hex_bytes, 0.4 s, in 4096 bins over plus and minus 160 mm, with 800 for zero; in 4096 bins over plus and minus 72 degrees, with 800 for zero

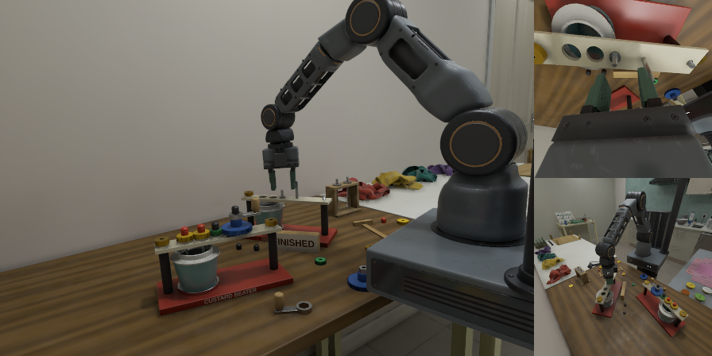R 33 205 936, 2 100 -4, 99 -3 -12, 44. Base. Camera 365, -1 19 98, 100 6 0

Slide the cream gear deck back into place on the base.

618C1C96A7EC7D06C5896800800800
